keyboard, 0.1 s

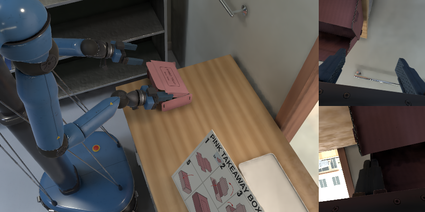R 10 1076 786, 89 35 31, -31 -4 95, 1. L -135 1043 1000, 85 46 25, -30 6 95, 94. Base. Camera 1178, -3 83 56, 100 3 0

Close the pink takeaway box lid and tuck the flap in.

R> x1 L> r8 w4 k1 e1 j2
